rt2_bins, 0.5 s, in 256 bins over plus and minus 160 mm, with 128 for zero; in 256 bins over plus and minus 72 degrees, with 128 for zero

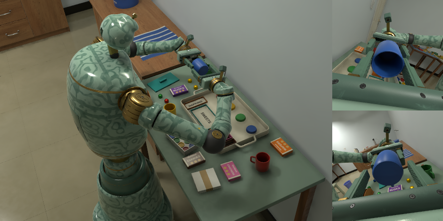R 480 -17 1047, 0 100 0, 98 -1 -18, 84. L 481 25 1047, 1 -100 0, -99 0 17, 60. Base. Camera -180 -1286 2110, 25 70 -67, 90 -42 -10

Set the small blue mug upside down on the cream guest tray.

0 128 130 128 127 128 128 132 128 128 128 128 128 128 138 128 128 128
